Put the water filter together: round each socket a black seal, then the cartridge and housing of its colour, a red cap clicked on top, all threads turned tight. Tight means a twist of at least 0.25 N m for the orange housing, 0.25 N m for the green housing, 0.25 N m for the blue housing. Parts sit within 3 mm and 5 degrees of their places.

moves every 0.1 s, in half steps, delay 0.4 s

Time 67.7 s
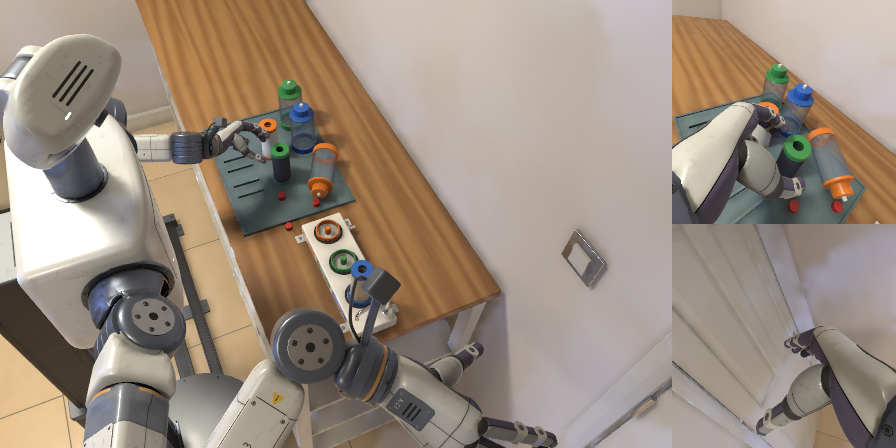C554 R545650300582548532542488410096t515488623i521606624m504606625r487607622l472604602e447664249 L452780513578563507509500400064t515493624i524414625m506414626r490460565l479461560e337737467

hold
hold
L516514503e514508509
L532526504
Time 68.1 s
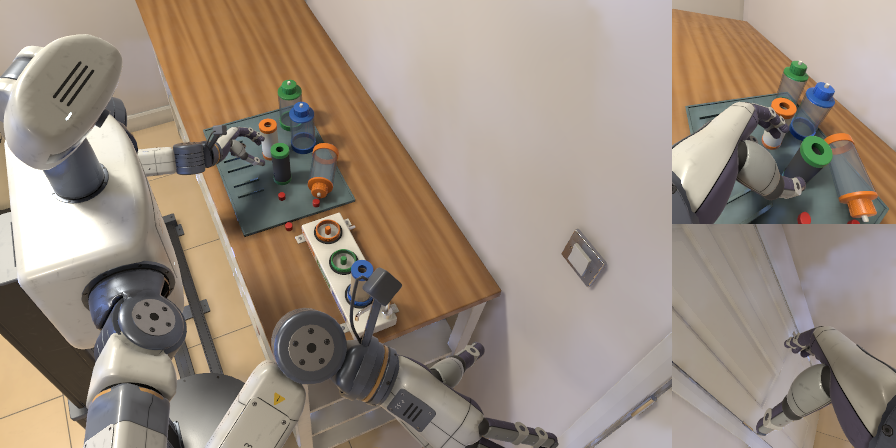C554 R545650300582548532542489410096t515488623i521606624m504606625r487607622l472604602e447664249 L451784514578562511514500401064t515493624i524414625m506414626r490460565l479461560e339743460

L542532506
L545532504
L537528504
L528522503
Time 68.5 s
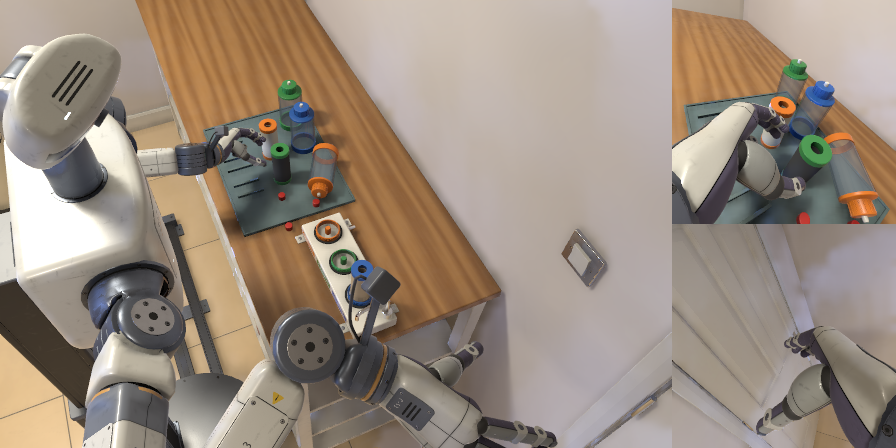C554 R545650300582548532542488410096t515488623i521606624m504606625r487607622l472604602e447663249 L455787515578562511514500401064t515493624i524414625m506414626r490460565l479461560e342745461

L520518502
L518516502
L514510502e512506508
hold
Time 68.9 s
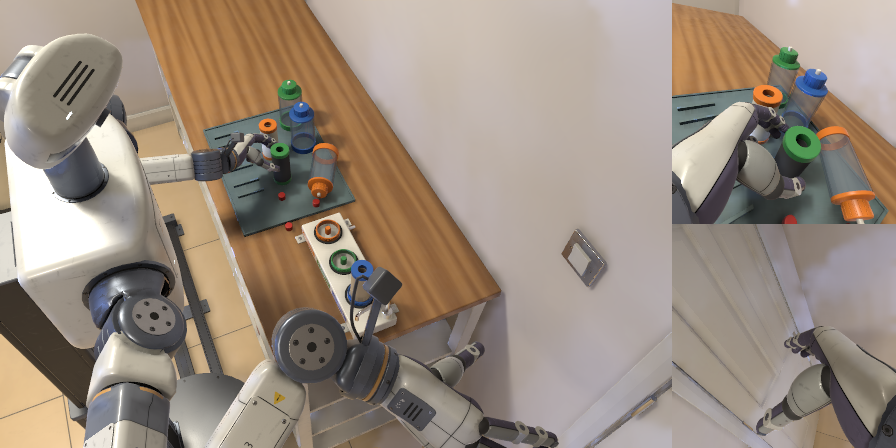C554 R545650300582548532542488410096t515488623i521606624m504606625r487607622l472604602e447663249 L462792515578562511514500401064t515493624i524414625m506414626r490460565l479461560e350750461

hold
Lt500494500i500506500m500506500
Lt500488500i500512500m500512500
Lt500488500i500512500m500512500
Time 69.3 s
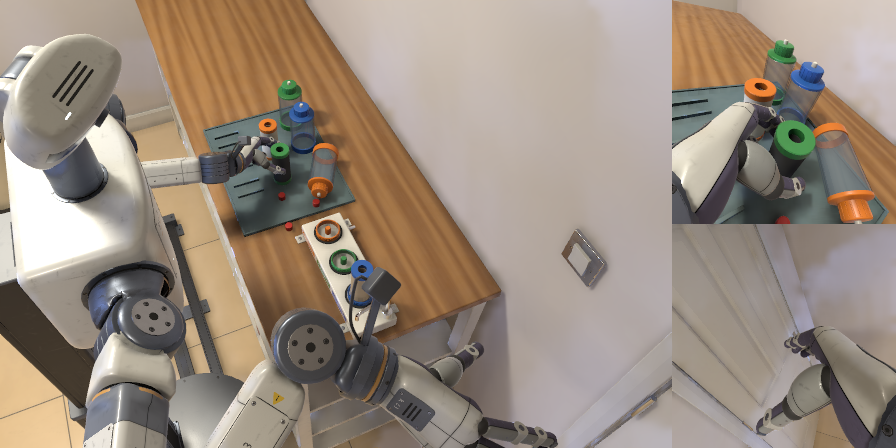C554 R545650300582548532542488410096t515488623i521606624m504606625r487607622l472604602e447664249 L464794516578562511514500401064t515493624i524414625m506414626r490460565l479461560e352752461

Lt500498500i500502500m500501500
Lt500497500i500500499m500501499l500500499
Lt501491498i499503499m500504498r500500498l500500497
Lt501487498i499506499m500507498r500500497
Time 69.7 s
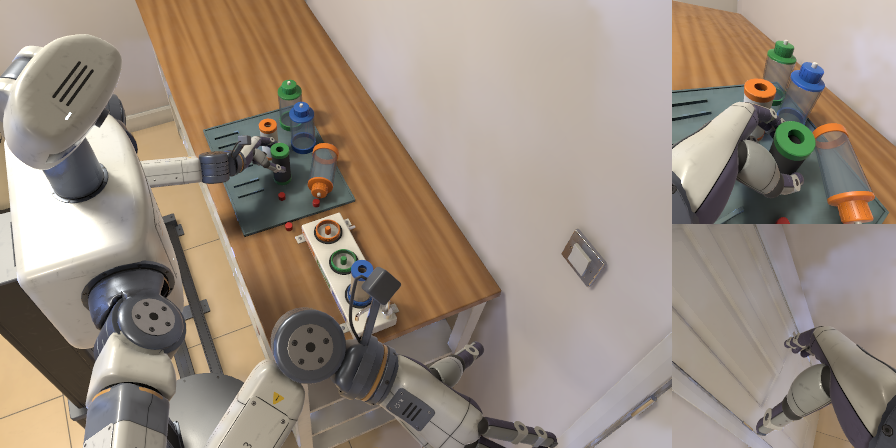C554 R545650300582548532542488410096t515488623i521606624m504606625r487607622l472604602e447664249 L464794516578562511514500401045t515484625i524424626m506423626r490460565l479461560e352752462

Ll501500497
Lt500486498i500508499m500508498r500500497l501499498
Lr500500497l501499498
Lm500508499l500500498
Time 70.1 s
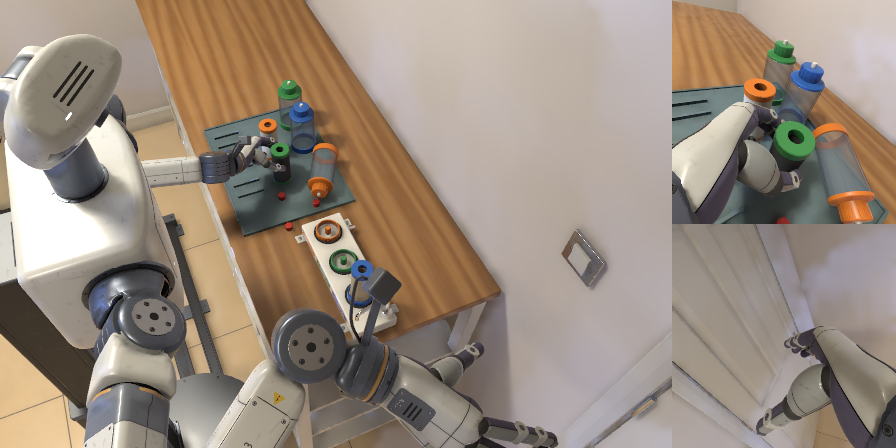C554 R545650300582548532542488410096t515488623i521606624m504606625r487607622l472604602e447664249 L464794516578562511514500401044t515483624i523424625m506423625r491460564l479461557e352752462

Lr500500497l500500498
L501490498
L501470496500502500500r499499498l500499498
L509450486500508500500
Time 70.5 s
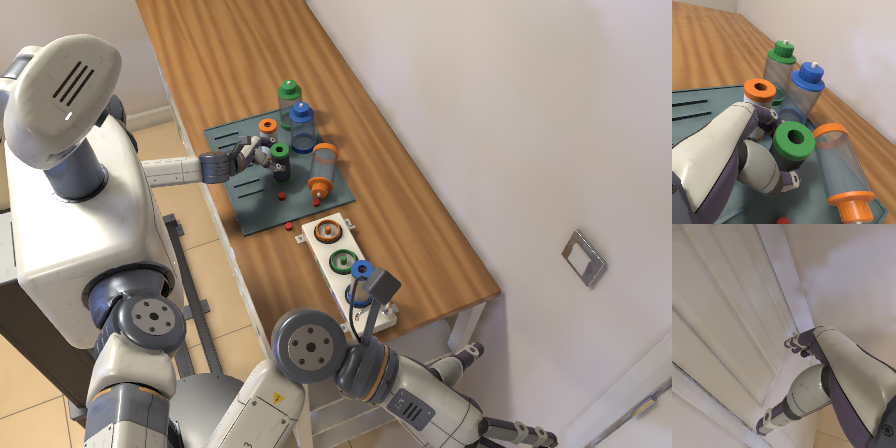C554 R545650300582548532542488410096t515488623i521606624m504606625r487607622l472604602e447664249 L464794516578562511514500401043t515483624i524425625m506424625r491460560l479460554e352752462

L519438466500518500500
L530436447500530500500t502486498r500499499l500499499e484464554
L539438433500536500500e491458566
L543446426500540500500
L547456421500540500500r500499499l500500499
